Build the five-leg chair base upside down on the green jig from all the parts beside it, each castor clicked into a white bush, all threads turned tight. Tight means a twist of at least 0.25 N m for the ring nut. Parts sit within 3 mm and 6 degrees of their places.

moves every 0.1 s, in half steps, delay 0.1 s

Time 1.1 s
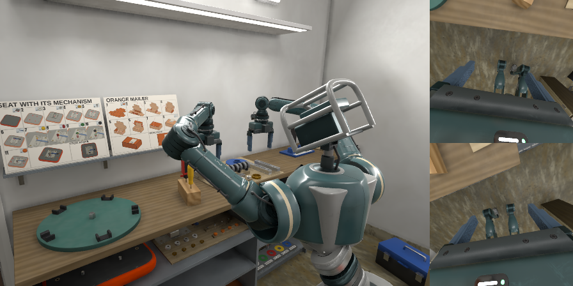C514 R555584550499600500586500550110e628542533 L493586502499600501587500550110e477545429

hold
R500496500 L500496500
R500486500e500486500 L500486500e500486500
R500472500e500470500 L500472500e500470500
R500460500e500460500 L500460500e500460500
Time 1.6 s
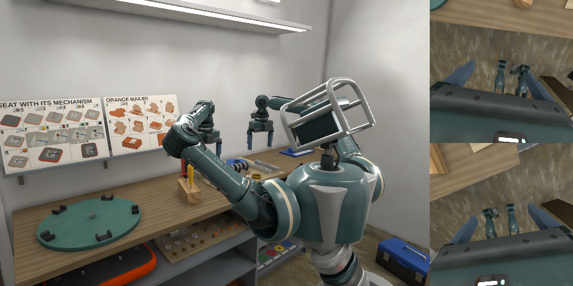C514 R555581550499600500586500550110e628541533 L493583502499600501587500550110e477544429

R500450500e498458499 L500450500e502458501
R500450500e498458499 L500450500e502458501
R500460500e500460500 L500458500e500460500
R500460500e500458500 L500460500e500460500
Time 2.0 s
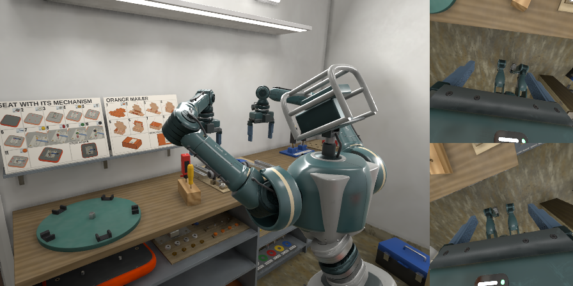C514 R555571550499600500586501550110e628532533 L493573502499600501587500550110e478535429

R500460500e500458500 L500460500e500458500
R500460500e500458500 L500460500e500458500
R500460500e500460500 L500460500e500460500
R500460500e500460500 L500460500e500460500
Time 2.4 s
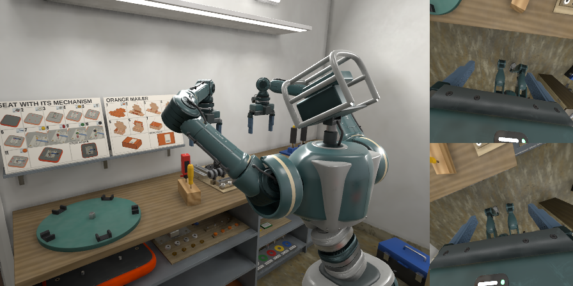C514 R555562550499600500586500550110e627523533 L493564502499600501587500550110e478525429

R500460500e500460500 L500460500e500460500
R500460500e500460500 L500462500e500460500
R500466500e502462501 L500466500e498462499
R500476500e503466503 L500476500e496466499
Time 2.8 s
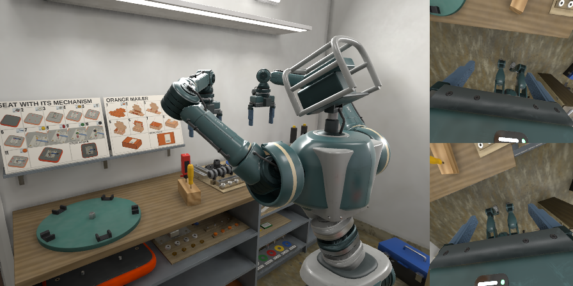C514 R555553550499600500586500550110e627514533 L493555502499600501587500550110e478517429

R500490500e503480503 Le498480499
L500498500
hold
hold
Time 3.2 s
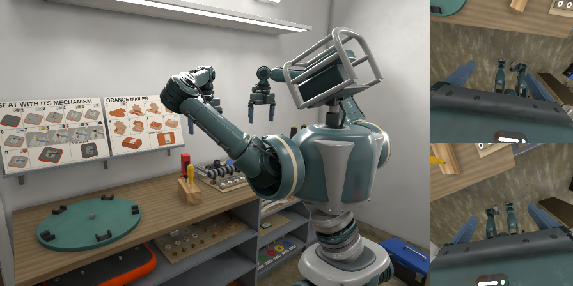C514 R555551550499600500586500550110e628509533 L493553502499600500587500550110e477512429

hold
R517494506500502500500
R537490518500504500500
R566484532500508500500
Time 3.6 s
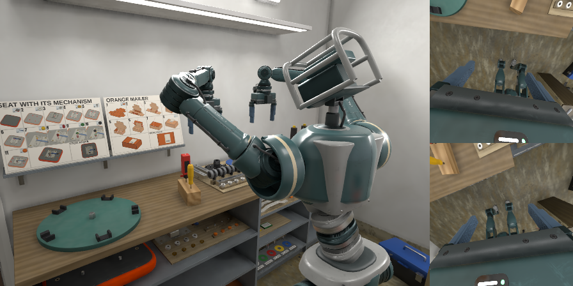C514 R558550551499600500587500550110e629509533 L493553502499600501587500550110e477512429

R588478544500512500500e570502502
R599474547500512500500e573502498
R596476544501512498500e567508497
R571482535501510498500e546508498
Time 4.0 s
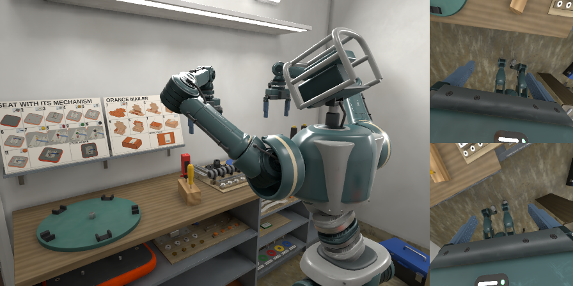C514 R577546560499600500591501542110e643510534 L493553502499600501587500550110e477512429

R545488524e527504499
R522494510500502500500
hold
hold
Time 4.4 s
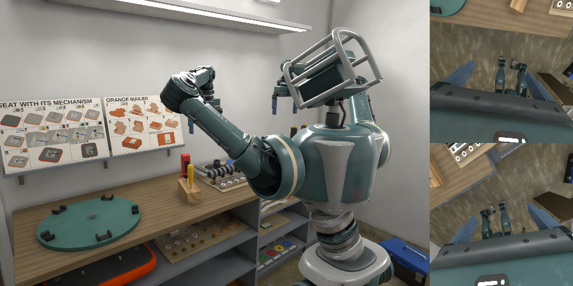C514 R586543564499600500592501539110e651511534 L493553502499600501587500550110e477512429

hold
hold
hold
B501498505
B502494513
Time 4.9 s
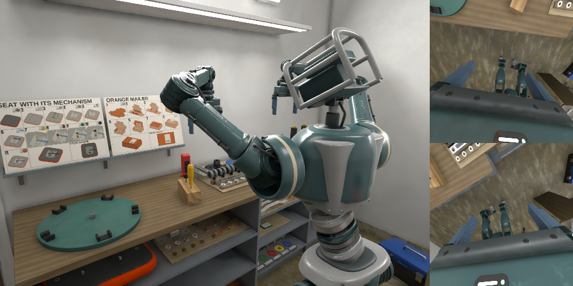C514 R586543564499600500592500539110e651511534 L493553502499600501587500550110e477512429

R499500502 B503489522
B504484531
B506480539
B508477546
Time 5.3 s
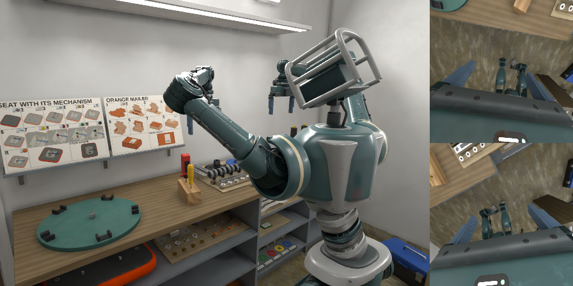C514 R581543567499600500590500544110e648511540 L492553498499600501583500555110e481512425

B509474553
B510471559
L500500500 B510468564
B511466568
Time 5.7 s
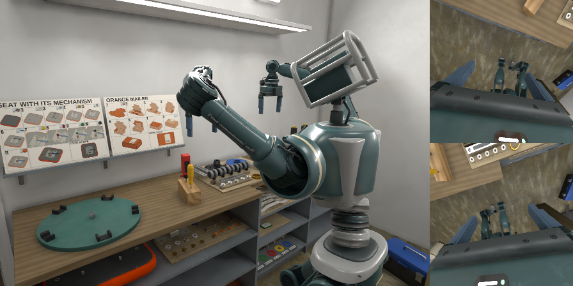C514 R567543573499600500581500558110e638511557 L491553491499600500573500568110e492512417

B512465571
B513464573
B513464573
B513464574
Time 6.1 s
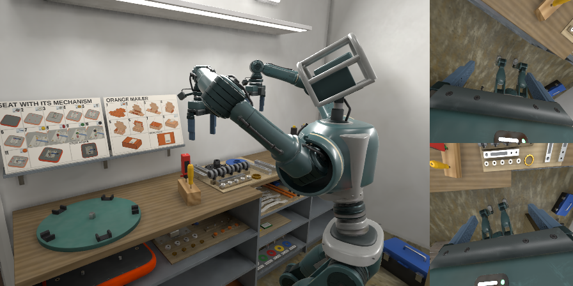C514 R549543577499600500567500574110e621511577 L492553481499600500557500582110e508512408

B512465573
B511467569
B511468566
B510470560
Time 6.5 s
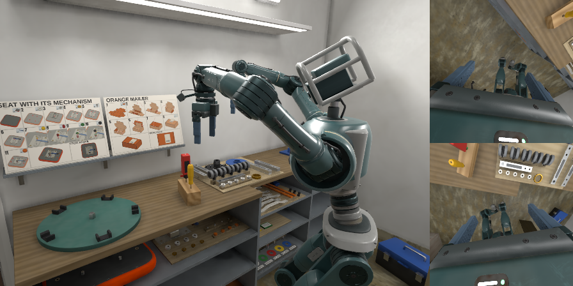C514 R528543577499600500549500587110e599511593 L494553470499600500537500593110e527512403

B509473555
B508476548
B506480541
B505484532
